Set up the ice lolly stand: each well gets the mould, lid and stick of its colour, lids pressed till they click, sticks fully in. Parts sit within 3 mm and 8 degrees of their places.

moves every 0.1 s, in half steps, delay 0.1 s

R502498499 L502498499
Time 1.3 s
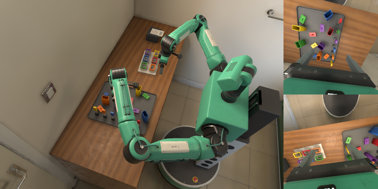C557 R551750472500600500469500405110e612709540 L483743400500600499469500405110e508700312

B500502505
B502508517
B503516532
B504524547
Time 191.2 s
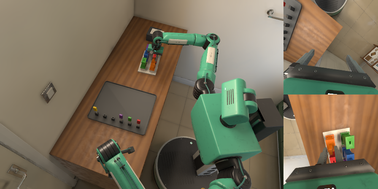C557 R540772511498600500403498524024e633722508 L480743307501600500511500401110e539701236

R494430461500514500500
R487456435500526500500
R484484412499534498500
R483498399499536498500
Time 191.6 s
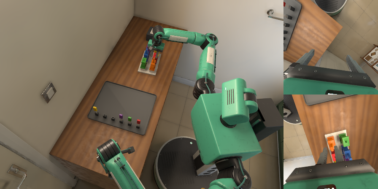C557 R538758503498600500406498534024e630723509 L480743307501600500511500401110e539700236

R482504393500538500500
R481506391500538500500e437506509
R480506394500538500500e428512509
R480504394500538500500e419514507
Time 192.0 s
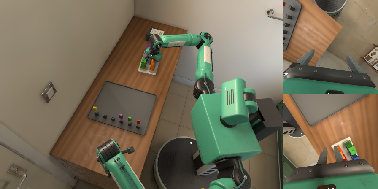C557 R533759481499600500419499558024e620723511 L480743306501600500511500401110e539701236

R482504393498538501500
R481504391498538501503
R482506393499538498500
R480504394499540498500
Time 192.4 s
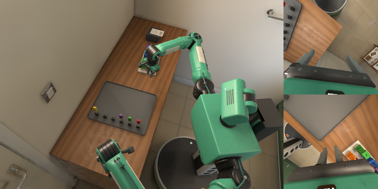C557 R528761459499600501438499578027e602726512 L480743307501600500511500401110e539701236

R480504394500540500500
R480504394500538500500
R482506393498538501500e379514460
R482506393498538501500e381512450
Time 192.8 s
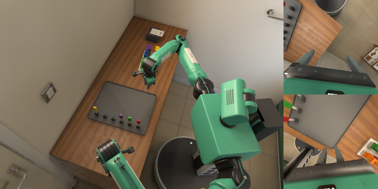C557 R523762436500600501463499593027e576730508 L479743307501600500511500401110e539701236

R482504393500538500500e378512441
R480504394500538500500 Le499498503
R480504394500538500500
R483504395498538501500
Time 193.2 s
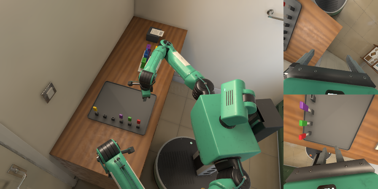C557 R518764414500600501490499599027e551732496 L479743306501600500511500401110e539701236

R482506397498538501500e411490422 Le496506502
R482506402500536500500e422482425
R486514420500530500500
R490524440498522501500
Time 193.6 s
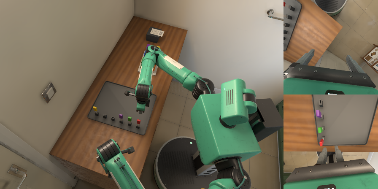C557 R514765392500600500518500598027e531730480 L480743306501600500511500401110e539701236

R495532467498512501500
R500536487
R504526498
R503512501
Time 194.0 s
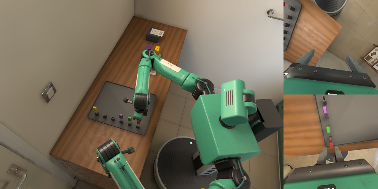C557 R512772383501600500528500596027e526733473 L480743306501600500511500401110e539701236

hold
hold
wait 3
R503498501
hold
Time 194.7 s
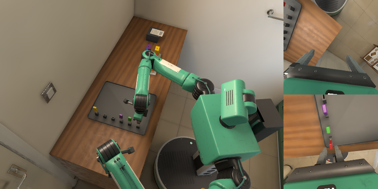C557 R512774383500600500528500596027e526734473 L480743306501600500511500401110e539701236

hold
hold
R500522500501504502500
R500546500501508502500
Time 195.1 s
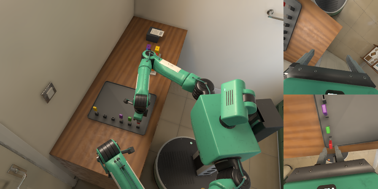C557 R512774383500600500528500596027e526734473 L480743306501600500511500401110e539701236

R501556502
R501548502
R502528499
hold
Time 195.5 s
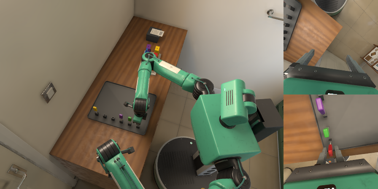C557 R511785384500600500531500595027e527739474 L479743306501600500511500401110e539701236

hold
R502498499500500500473
hold
hold
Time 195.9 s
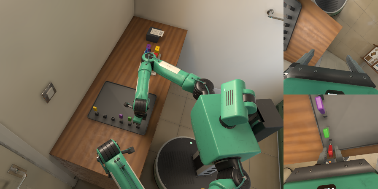C557 R511785384500600500531500595015e527740474 L480743306501600500511500401110e539701236

hold
R502496499
R502484499
R502470499
R503450501
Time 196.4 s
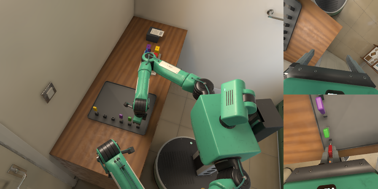C557 R511784384500600500531500595011e527739474 L480743306501600500511500401110e539701236

R503440501
R502458499
hold
R502498499
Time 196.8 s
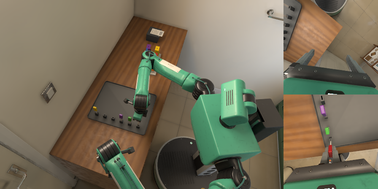C557 R511774384500600500531500595011e526735473 L480743306501600500511500401110e539701236

hold
R502494499
R502474499
R502448499
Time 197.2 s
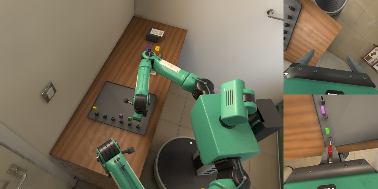C557 R511773384500600500531500595011e526735473 L480743306501600500511500401110e539701236

R503418501e496440497 Le496502502
R505402506e504420503
R510408529500492500500e520434521
R514430554500482500500e541446542
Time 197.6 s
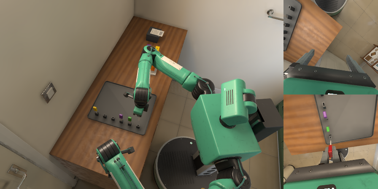C557 R512756385499600500530500595011e526724473 L480743306501600500511500401110e539701236

R518458580500474500500e562470565
R524476600500468500500
R526486610502466499500
R526488610502464499500
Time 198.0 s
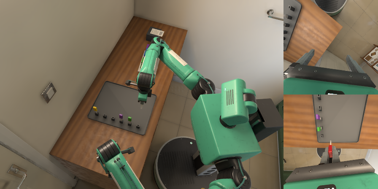C557 R516748403499600499510501599011e539717486 L480743306501600500511500401110e539701236

R525490608502464499500
R525490608502466499500
R525488608500466500500
R525488608500464500500
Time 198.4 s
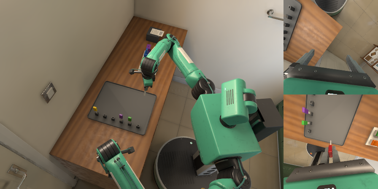C557 R521746427500600500484500599011e560722501 L480743306501600500511500401110e539701236

R524488609502464499500
R524488609502464499500
R525488608502464499500
R525486608502464499500
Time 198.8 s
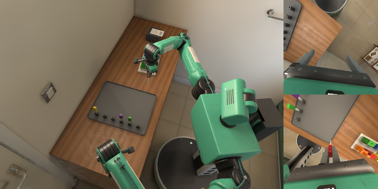C557 R527744450500600500459500591011e584726510 L480743307501600500511500401110e539701236

R525488606500464500500
R525488606501464502500
R525488608503466501500e581490501 Le497502504
R525488608502466499500e581472497
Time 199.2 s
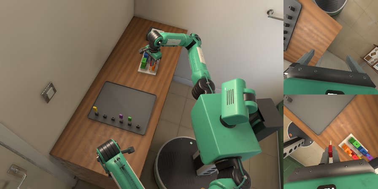C557 R532742474500600500436500577011e604728512 L480743307501600500511500401110e539701236

R525490608500464500500e577460493
R525488608501464502500e571456489
R526488610501464502500e564448485
R525488608501464502500e554440482
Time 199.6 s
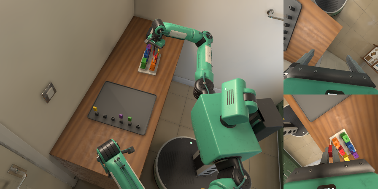C557 R538740498500600500419500558011e621720511 L480743307501600500511500401110e539701236

R525488608501464502500e544436480
R524492605503464501500e532436479
R521502595503466501500e521448483
R518518576503472501500e507476492
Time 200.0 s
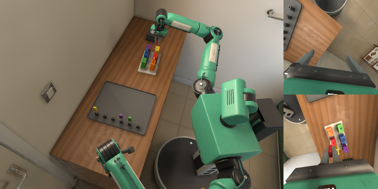C557 R543738521500600500406500535011e631707507 L480743306501600500511500401110e539701236

R512546550500482500500
R506570526
R504566507
R504548498
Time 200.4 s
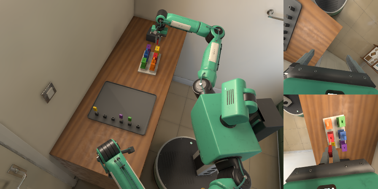C557 R545749531500600500403500524011e633705505 L480743307501600500511500401110e539701236

R503526496
R501510497
hold
hold
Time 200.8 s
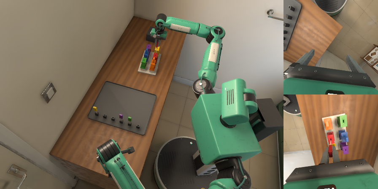C557 R545754530500600500403500525011e634705505 L480743306501600500511500401110e539701236

R504498498
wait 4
R501496497
hold
R503498496
hold
hold
R501508497501500502500
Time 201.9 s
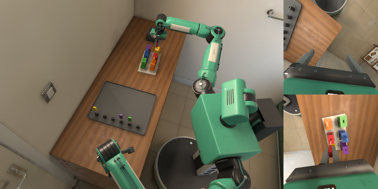C557 R545754530500600500403500525011e634705505 L480743307501600500511500401110e539701236

R501518497
R501516497
R504506498
R504500498
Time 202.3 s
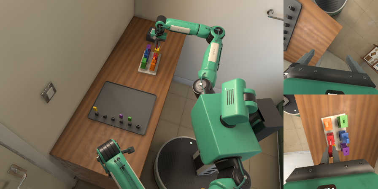C557 R545758530499600500403499525011e635705505 L480743307501600500511500401110e539701236

hold
R502498499
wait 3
R501500497502498499500
R502504499
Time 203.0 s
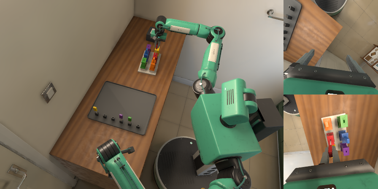C557 R545758530499600501403499525011e635705505 L480743307501600500511500401110e539701236

R502512499
R502522499
R504538498e497512504
R504552498
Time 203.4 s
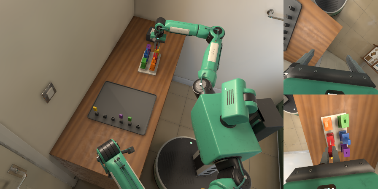C557 R544762530500600501403500524011e634705505 L480743306501600500511500401110e539701236

R503556496
R503552496
R501542497
R502528499
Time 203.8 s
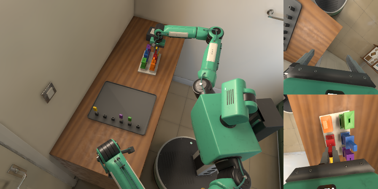C557 R545774530500600501403500524011e634707506 L480743307501600500511500401110e539701236

R502514499
R504506498
hold
hold
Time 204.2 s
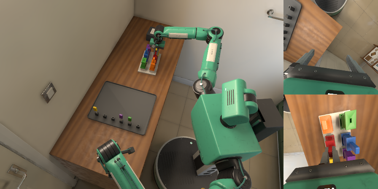C557 R544776530499600501403499524011e633707506 L480743306501600500511500401110e539701236

R504506498500500500513
hold
hold
hold
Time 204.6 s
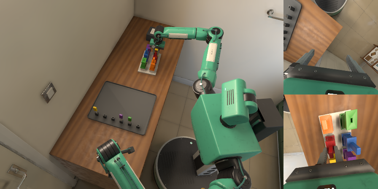C557 R545777530500600501403499524024e634707506 L480743307501600500511500401110e538701236

R502482499
R502458499
R500434496e500500500
R498414487
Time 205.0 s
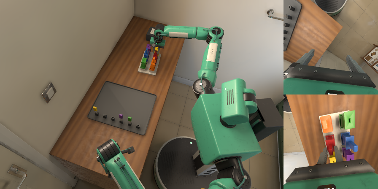C557 R545772530499600501403499524024e634707506 L480743306501600500511500401110e539701236

R489420470500508500500
R477446442500520500500
R467474416500530500500
R461492401499534498500
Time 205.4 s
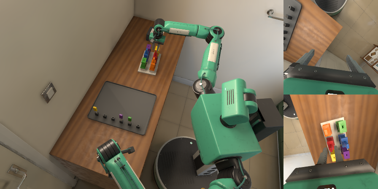C557 R541758522499600502406499533024e633706506 L480743306501600500511500401110e539701236

R458502396499534498500e452516515
R458504396500534500500
R458504394500536500500
R458504394498536501500
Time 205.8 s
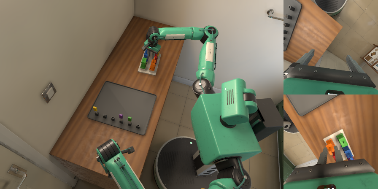C557 R531759500500600502417499556024e625708508 L479743307501600500511500401110e539701236

R458504394498534501500
R458504394498534501500
R458504394500536500503
R458504394500536500500
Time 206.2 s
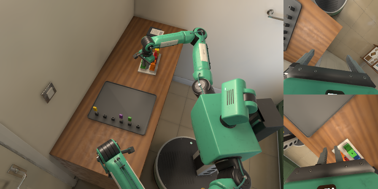C557 R521760478500600501434500575024e609715511 L480743306501600500511500401110e539701236

R457504392498536501500
R457504396498534501500
R458504396501534502500e374582467
R458502394501536502500e371568453
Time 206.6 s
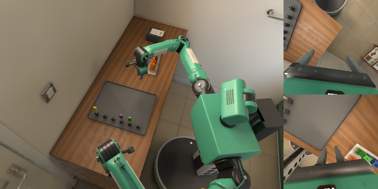C557 R511761456501600500456500590027e585732510 L480743307501600500511500401110e539701236

R458502394500536500500e380542449
R458504394500534500500e391516448
R458504394500534500500e399494446
R458504396500536500500e407478444
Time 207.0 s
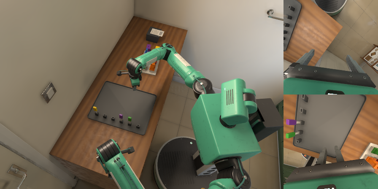C557 R501763433501600501480500598027e559741500 L479743306501600500511500401110e539701236

R458504396501536502500e412468441
R458504394499534503500e417460437
R458504396499534503500e422464434 Le499498503
R458502398498534501500e424480424
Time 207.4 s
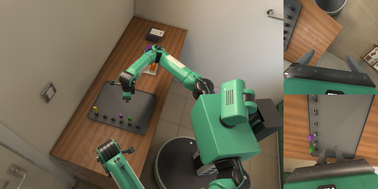C557 R491764411500600501506499600027e540735488 L480743306501600500511500401110e539701236

R464510411498530501500
R473522429498524501500
R484532454499516503500
R494538479
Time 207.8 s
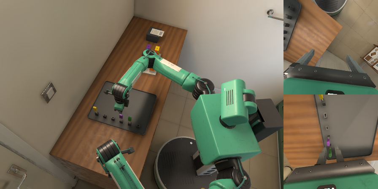C557 R484768394501600500526500596027e527733474 L479743306501600500511500401110e539700236

R499532494500502500500
R503518501
R502506499
hold
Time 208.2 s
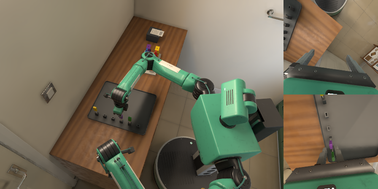C557 R483773392500600500528499596027e525736472 L480743306501600500511500401110e539700236

hold
hold
hold
R503498501
hold
R503498501
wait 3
R503522501498504501500
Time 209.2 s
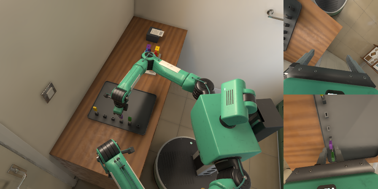C557 R483774392500600500528500596027e526736472 L480743306501600500511500401110e539700236

R503546501498506501500
R503554501
R502546499
R502528499
